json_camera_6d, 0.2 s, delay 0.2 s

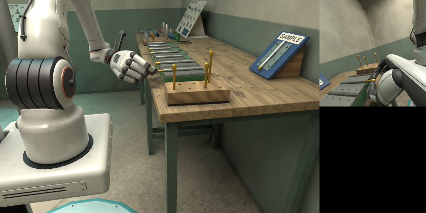R -7 -123 860, 89 44 10, 6 10 -99, 0, tips 24 52 154, 26 80 156, 9 64 89, -15 61 79, -31 60 72. Base. Camera 1118, -2 -90 -43
{"arm": {"position": [-0.007, -0.123, 0.860], "rotation": [0.448, -0.892, -0.063, 0.059, 0.099, -0.993], "gripper": 0.000, "thumb": [0.024, 0.052, 0.154], "index": [0.026, 0.080, 0.156], "middle": [0.009, 0.064, 0.089], "ring": [-0.015, 0.061, 0.079], "little": [-0.031, 0.060, 0.072]}, "base": [0.000, 0.000, 0.000]}

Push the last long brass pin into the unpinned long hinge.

{"arm": {"position": [0.002, -0.123, 0.862], "rotation": [0.444, -0.894, -0.063, 0.059, 0.099, -0.993], "gripper": 0.000, "thumb": [0.024, 0.050, 0.154], "index": [0.026, 0.081, 0.156], "middle": [0.009, 0.064, 0.089], "ring": [-0.015, 0.061, 0.079], "little": [-0.031, 0.060, 0.072]}, "base": [0.000, 0.000, 0.000]}
